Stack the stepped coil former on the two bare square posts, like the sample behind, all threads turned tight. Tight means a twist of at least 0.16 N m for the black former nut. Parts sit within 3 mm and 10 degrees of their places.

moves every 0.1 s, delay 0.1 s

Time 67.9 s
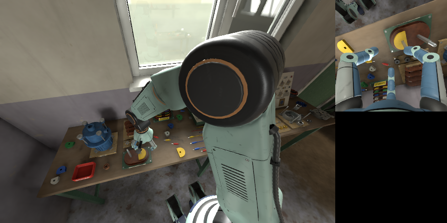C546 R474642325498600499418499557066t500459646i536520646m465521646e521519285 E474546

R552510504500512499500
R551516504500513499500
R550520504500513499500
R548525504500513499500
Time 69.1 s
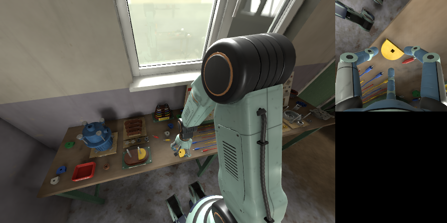C546 R523666329500600500450500587067t500459646i536520646m464521646e532522297 E474546

hold
R499500500
hold
hold
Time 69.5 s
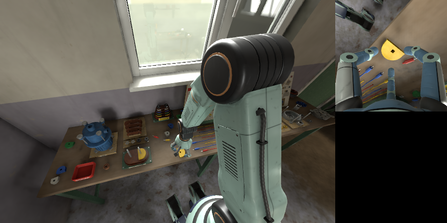C546 R523666329500600500450500587067t500459646i536520646m464521646e532522298 E474546

hold
R500505499
R501510499
R501514499
R500515498t500504500i496498500m504498500
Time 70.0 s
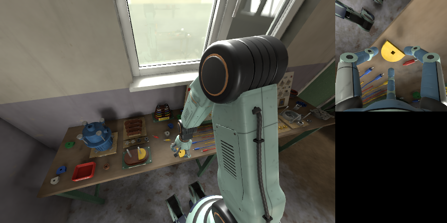C546 R523668328500600500450500587067t500459646i536520646m464521646e531523299 E474546

R500511499
R500506500t500504500i496498500m504498500
R500503500t500504500i496498500m504498500
Rt500504500i496498500m504498500
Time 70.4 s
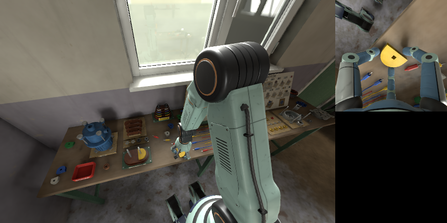C546 R523673328500600500450500587059t500463646i533518646m468519646e530527304 E474546

Rt500504500i496498500m504498500
Rt500504500i496498500m504498500
Rt500504500i496498500m504498500
Rt500501500i496498500m504497500
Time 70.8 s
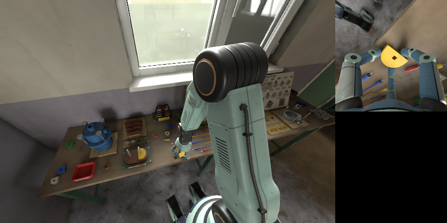C546 R523673328500600500450500587050t500467646i528516646m472517646e530527304 E474546

Rt500503499i496498499m504497499
Rt500509497i489494496m511493496
Rt500515495i482490492m518490492
R500497500i481489492m519489492
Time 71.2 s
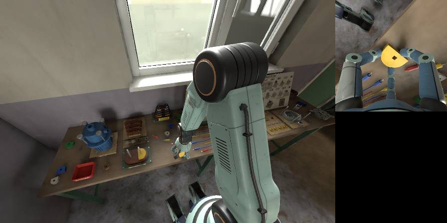C546 R523673328500600500450500587047t500469646i527515646m473516646e530527304 E474546

R499492500500498500500
R494486499500492500500
R487481498500485500500m519490492
R479478497500475500500i483490493m519491492
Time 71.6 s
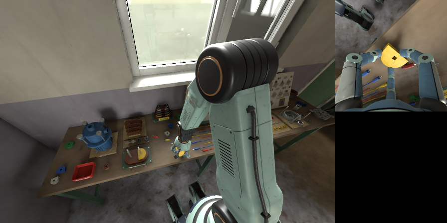C546 R521669328500600500443500582045t500469646i526515646m473515646e530524301 E474546

R472478497500467500500
R469478497500464499500
R468478496500463499500
R469478496500463500500
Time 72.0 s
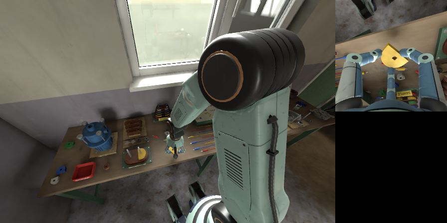C546 R509659326501600500411500545045t500469646i527514646m474515646e529519292 E474546

R469478497500463501500
R468479496500463500500
R467480496500463500500
R467482496500463500500
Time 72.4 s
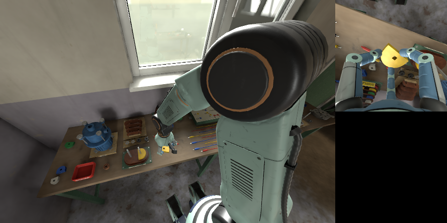C546 R495650325500600501401501489045t500469646i527514646m474515646e528517285 E474546

R466483496500463500500
R466483496499463500500
R466483496499462500500
R466484497500463500500
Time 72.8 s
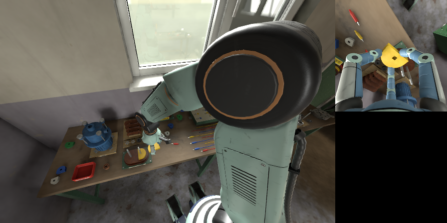C546 R480642323500600500422500437045t500469646i527514646m474515646e526516282 E474546

R465486497500463500500
R464491496500463500500
R463496496500462501500
R463501496500463501500
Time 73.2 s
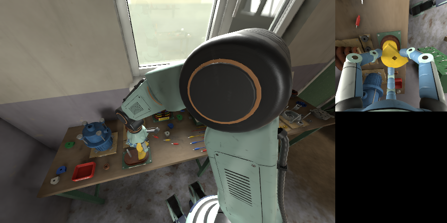C546 R464637321501600500469501405045t500469646i527514646m474515646e521518283 E474546

R464505496500464500500i482491492
R465506496500465500500
R468506497500468500500
R477505498500477501500
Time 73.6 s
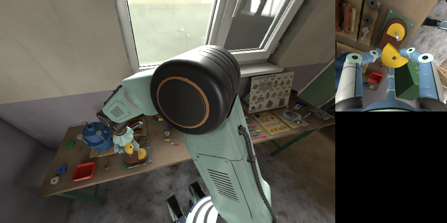C546 R449639319501600500523500403045t500469646i526515646m473515646e511523285 E474546

R487504499500487501500
R494503499500494501500
hold
R500501500
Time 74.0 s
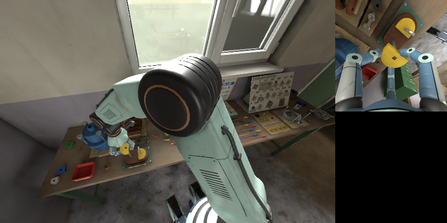C546 R443640319500600500540500408045t500469646i526515646m473515646e506526286 E474546

hold
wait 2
R501501500500499500500
R501503500
R501504500500499499500
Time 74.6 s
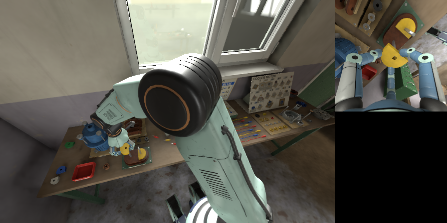C546 R443641319500600500541500409045t500469646i526515646m473515646e506526286 E474546

R501505500500499499500
R500507500
R500508500
R500510500
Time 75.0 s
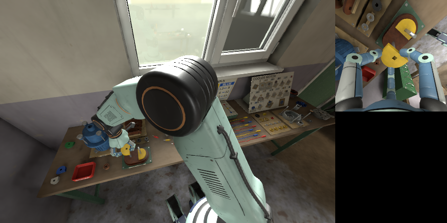C546 R444644319501600500542500409045t500469646i526515646m473515646e505527287 E474546

R500512500
R500516501
R500519501
R500524500
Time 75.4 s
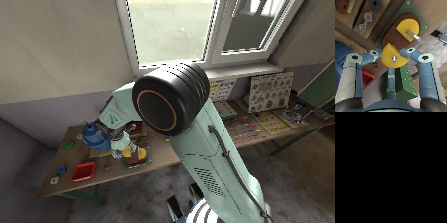C546 R444650319501600500542499409045t500469646i526515646m473515646e503529289 E474546

R500528500
R499528500
R500524500
R500516500
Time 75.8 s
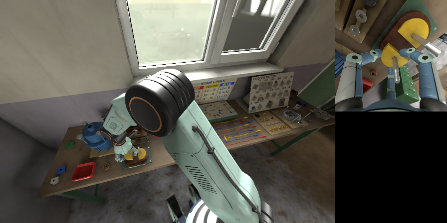C546 R444661319501600500542499409045t500469646i526515646m473515646e498535292 E474546

R500509500
hold
hold
hold
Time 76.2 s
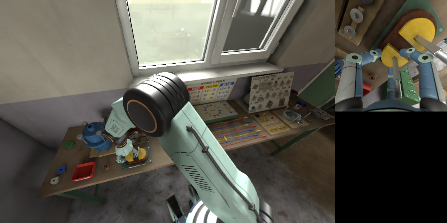C546 R444665319501600500542500409045t500469646i526515646m473515646e496537293 E474546

Rt500507498i491496497m510495497
Rt500499500i499500500m501500500
Rt500498500i502501500m498501500
Rt500496500i503502500m497502500
hold
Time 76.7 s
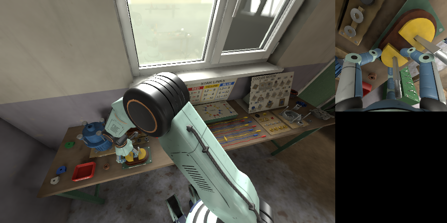C546 R444665319501600500542500409050t500467646i528516646m472516646e496537293 E474546

Rm498501500
Rt500498500i502501500m498501500
hold
Ri502501500
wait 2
R500492500
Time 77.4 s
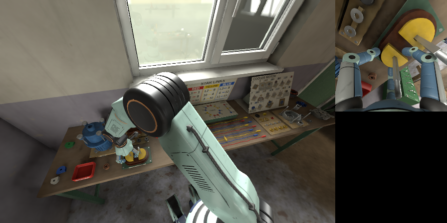C546 R444665319501600500542500409057t500464646i532518646m469518646e496537293 E474546

R500483500
R501469500
R500458501t500505500i496498500m505497500
R499455506t500511500i490495500m510494500
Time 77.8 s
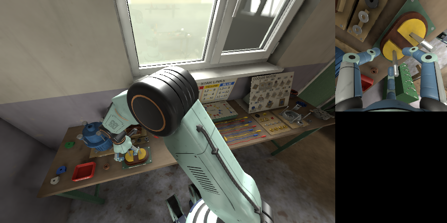C546 R444655319500600500542500409057t500464646i532518646m469518646e499533291 E474546

R498459514501501500500t500511500m510494500
R497471528502503500500t500509500i491495500m505497500
R496485540502504500500t500503499i496497499m505497498
R495497548502504501500t500502500i497498500m503499500
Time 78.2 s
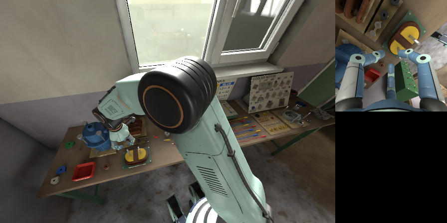C546 R442640328500600502539502408034t500476646i522513646m478513646e505528289 E474546

R494505551502505501500t500503499i496497498m505497498
R494510552503505501500t500509497i489494495m511494495
R494512552503504501500t500501500i498499500m502499500
R494512551503504501500t500505499i493496498m506496498
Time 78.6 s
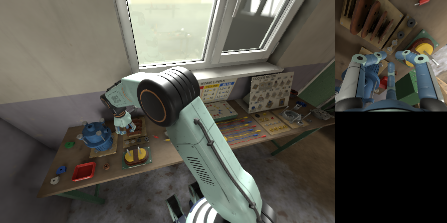C546 R440642351499600505533505406019t500481644i515509643m486508643e501537298 E474546

R494513551503505501500t500498501i503502502m497501502
R494513548503505501500t500496502i505503503m495503503
R495512543503504502500t500495502
R496510532i504502502
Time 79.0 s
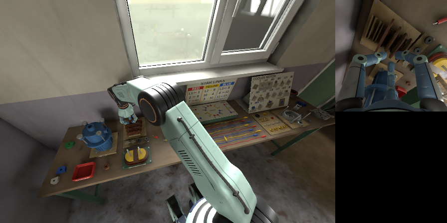C546 R437647372498600508526508404025t500479646i517510646m483510646e497551309 E474546

R498507519502501501500
R499504509502501500500
R499502502
hold
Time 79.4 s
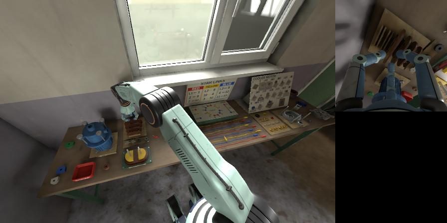C546 R436650380498599510524510403029t500477646i520511647m481511647e495559314 E474546

R500501500
hold
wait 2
R500505500
R500511501
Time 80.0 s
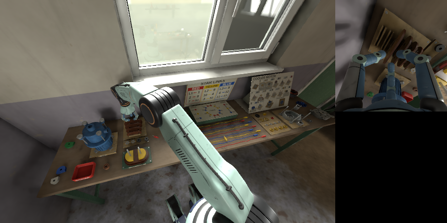C546 R436651380498599510524510403029t500477646i520511647m481511647e495559314 E474546

R500515502
R500515501
R500511500
R500508500t500505500i495497500m505497500
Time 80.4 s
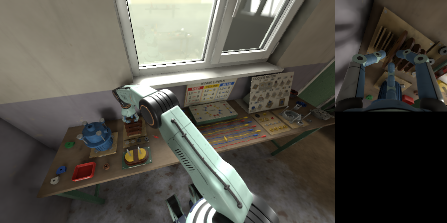C546 R436656380498599510524510403029t500477646i520511647m481511647e494562315 E474546

R500504499
Rt500505500m505497500
R500499499t500505500i495497500m505497500
Rt500505500i495497500m505497500
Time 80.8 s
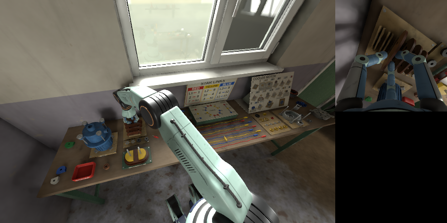C546 R436658380498599510524510403020t500482647i515509647m485509647e494563315 E474546

Rt500505500i495497500m505497500
Rt500505500i495497499m505497499
Rt500503500i495497499m506497499
Rt500500499i495497499m506497499
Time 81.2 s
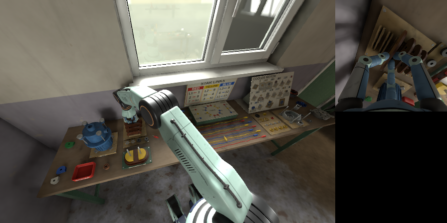C546 R436658380498599510524510403009t500487647i511506647m490506647e494563315 E474546

Rt500499499i495497499m501499499
Ri495497499
Rt500508497i493495495m508494495
Rt500519491i480488485m522487485
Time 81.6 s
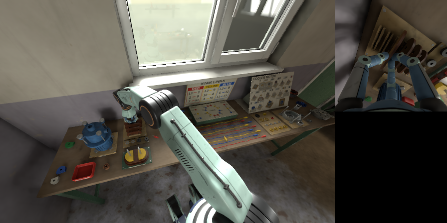C546 R436658380498599510524510403006t500485647i507505647m492505647e494563315 E474546

Rt500528483i471482472m532481472
R500497500t500529481i469481469m533481469
R500494500t500528481
R500489500502500501500
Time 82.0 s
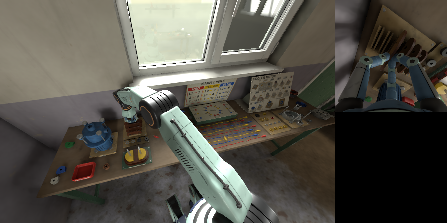C546 R436658380498599510524510403000t500489646i505505646m495504646e494563315 E474546

R501485499504500501500
R501484497508500502500
R502486494513500503500
R502488492516501504500
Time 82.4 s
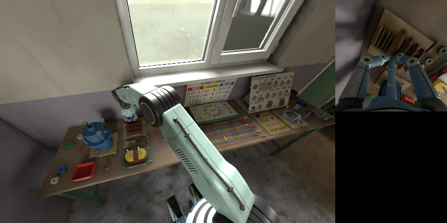C546 R437653379496599516524516404000t500490646i505504646m496505645e496556312 E474546

R502489490518501504500
R503489488519500504500
R504488485519500504500
R506485480519500504500
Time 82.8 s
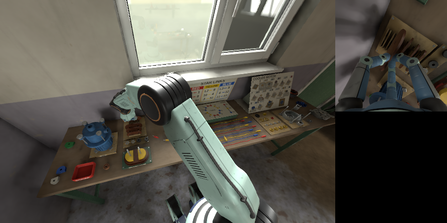C546 R438647376490591541521542412000t500490646i505504646m496505645e500542303 E474546

R507483475518500504500
R508483471518500504500
R509485467519501505500
R510490461519501505500
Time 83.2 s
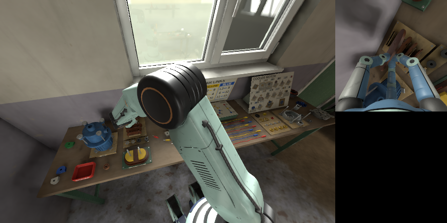C546 R441640366485575564518566427000t500490646i505504646m496505645e503531293 E474546

R511494456519500505500
R513497453519500505500
R513498452519501505500
R513501451519501504500
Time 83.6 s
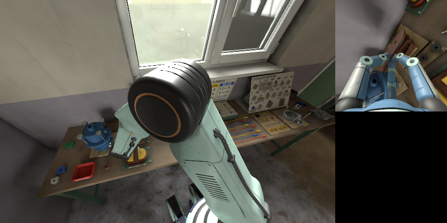C546 R446636347480552583513585449000t500490646i505504646m496505645e502528284 E474546

R513505451519501504500
R512508453519500504500
R511510455519500504500
R509513463518501504500
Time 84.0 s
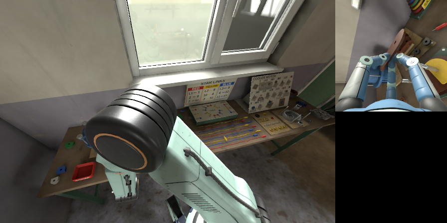C546 R452636326476526594506597475000t500490646i505504646m496505645e487536275 E474546

R507516472517501503500
R504516484513500501500
R502513493508500500500
R502508499504500500500
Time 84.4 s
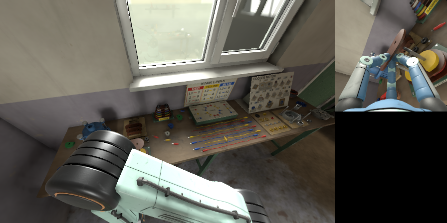C546 R455641313475502597502600499000t500490646i505504646m496505645e471554267 E474546

R501504500
hold
hold
hold
R500502500500500501500
